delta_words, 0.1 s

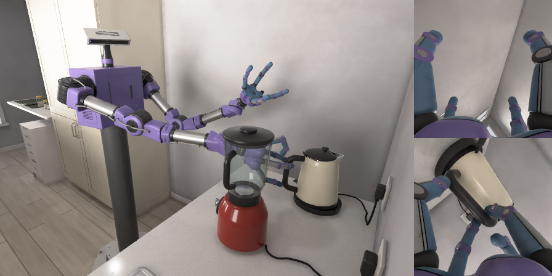R 326 418 857, 95 27 -16, 27 -96 -1, 109, tips 0 -94 178, 14 4 181, 0 34 133, -15 3 181. L 292 124 1150, 49 -63 -60, 20 -59 78, 195, tips 0 110 179, 110 0 179, 0 -110 179, -110 0 179. Camera 1495, 0 34 94, 100 -1 0

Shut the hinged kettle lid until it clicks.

R left 1 up 3 away 1 tipright 2 close 15t500507501i496498496m500500500r503498497 L left 1 up 1 tipaway 0i500500500m500500500r500500500
